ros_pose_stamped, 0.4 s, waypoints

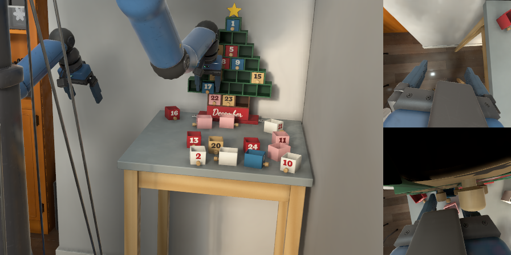R 761 -209 889, 46 7 -88, 16 -99 0, 56. L 549 149 863, 49 -5 -87, -9 -100 0, 94. Base. Camera -852 -651 1259, 91 28 -30, 30 -95 4
right_pose: {position: {x: 0.7607, y: -0.2095, z: 0.8893}, orientation: {x: -0.967, y: -0.076, z: -0.241, w: 0.018}}
right_gripper: {position: 0.0564}
left_pose: {position: {x: 0.5490, y: 0.1491, z: 0.8628}, orientation: {x: 0.966, y: -0.041, z: 0.256, w: 0.013}}
left_gripper: {position: 0.0940}
base: {forward: 0.0000, left: 0.0000, turn_left: 0.000}

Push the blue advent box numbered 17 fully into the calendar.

right_pose: {position: {x: 0.7302, y: -0.2339, z: 0.8785}, orientation: {x: -0.967, y: -0.076, z: -0.241, w: 0.018}}
left_pose: {position: {x: 0.5489, y: 0.1491, z: 0.8628}, orientation: {x: 0.966, y: -0.041, z: 0.256, w: 0.013}}
